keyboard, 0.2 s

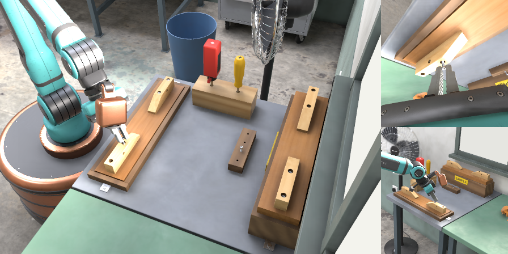R -208 714 635, 34 85 -40, 77 -1 63, 8. Camera 800, -3 73 68, 100 3 0

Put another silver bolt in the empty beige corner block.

> f3 x8
